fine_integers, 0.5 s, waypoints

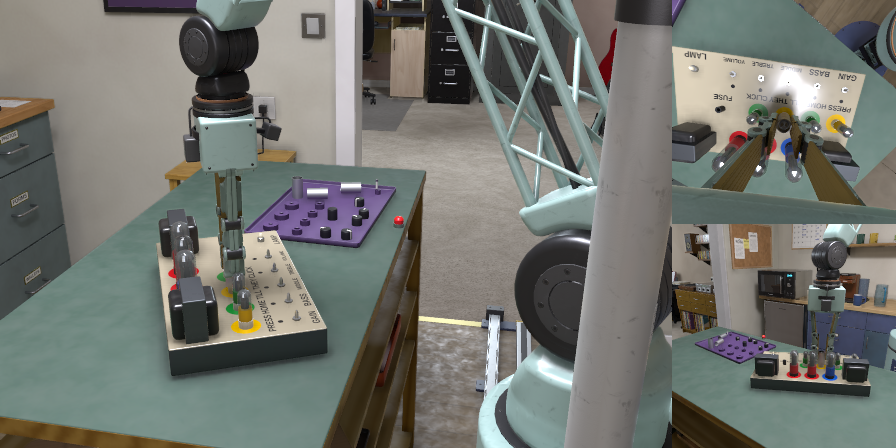R 612 -98 108, 1 -1 -100, -72 69 -1, 25. Base. Camera -98 750 595, 48 -80 -37, -86 -52 -1
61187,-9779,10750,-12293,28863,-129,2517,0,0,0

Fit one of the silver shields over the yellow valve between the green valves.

61168,-9782,9323,-12309,28886,-37,22,19,-42,-7
